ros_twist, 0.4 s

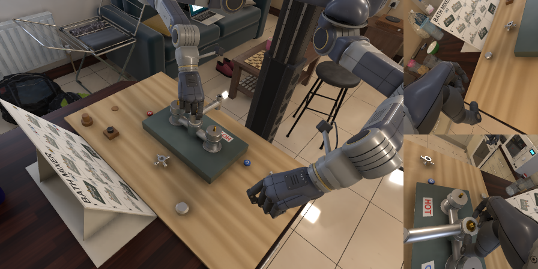R 470 -1 147, -1 1 -100, 57 82 0, 24, tips 16 20 107, 16 73 108, 7 44 68, -10 41 61, -22 41 55. L 595 362 188, 0 0 -100, -71 70 0, 29, tips 16 -17 107, 16 -77 107, 6 -43 74, -10 -40 66, -21 -39 59. Base. Camera 938 414 713, -53 -43 -73, -68 72 7

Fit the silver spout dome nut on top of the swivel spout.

right_twist: {linear: {x: 0.000, y: 0.000, z: 0.000}, angular: {x: 0.00, y: 0.00, z: 0.00}}
right_gripper: {position: 0.029}
right_thumb: {thumb_x: -0.002, thumb_y: -0.003, thumb_z: 0.000}
right_index: {index_x: -0.002, index_y: 0.007, index_z: -0.001}
right_middle: {middle_x: 0.000, middle_y: 0.000, middle_z: 0.009}
right_ring: {ring_x: 0.000, ring_y: -0.001, ring_z: 0.006}
right_little: {little_x: 0.000, little_y: -0.002, little_z: 0.006}
left_twist: {linear: {x: 0.000, y: 0.000, z: 0.000}, angular: {x: 0.00, y: 0.00, z: 0.00}}
left_gripper: {position: 0.028}
left_thumb: {thumb_x: 0.000, thumb_y: 0.000, thumb_z: 0.000}
left_index: {index_x: 0.000, index_y: 0.000, index_z: 0.000}
left_middle: {middle_x: 0.000, middle_y: 0.000, middle_z: 0.000}
left_ring: {ring_x: 0.000, ring_y: 0.000, ring_z: 0.000}
left_little: {little_x: 0.000, little_y: 0.000, little_z: 0.000}
cmd_vel: {linear: {x: 0.000, y: 0.000}, angular: {z: 0.000}}
